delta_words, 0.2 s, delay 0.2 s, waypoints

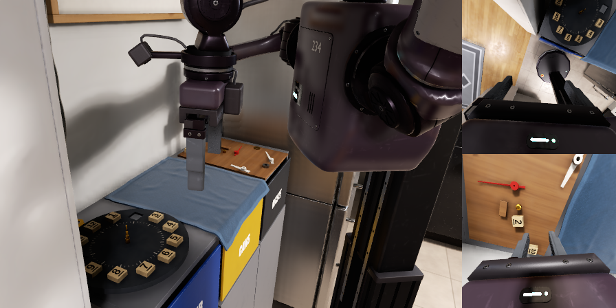R -58 465 1203, 0 100 -1, -9 -1 -100, 40. L -25 211 448, 0 100 0, 15 0 99, 110. Base. Camera 553, 2 40 91, 100 -5 0

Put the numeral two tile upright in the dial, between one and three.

R right 26 down 26 away 54 cw 6 L right 0 tipaway 0 B500500500
